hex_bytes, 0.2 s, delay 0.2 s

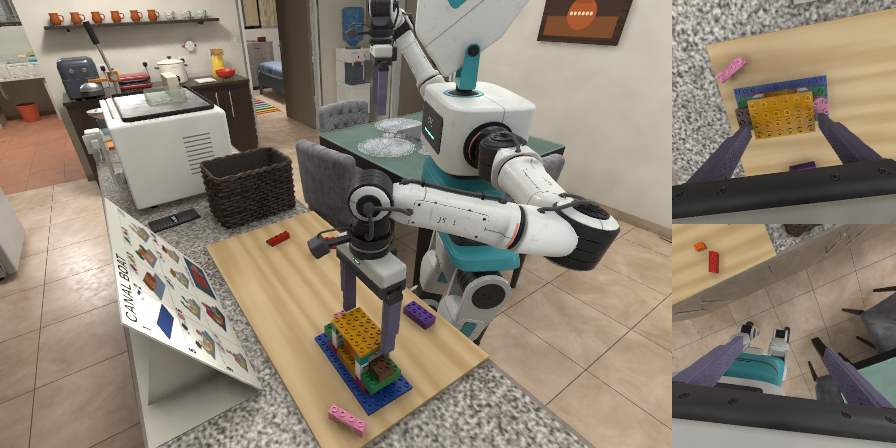R 121 268 1115, 0 100 0, -2 0 100, 128. L 42 495 461, 0 100 0, -51 0 86, 107. Base. Camera 601, -2 52 85, 100 3 0

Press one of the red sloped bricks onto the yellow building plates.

8008008008008008000007FE9EB7B07FF80195D2A7800800800
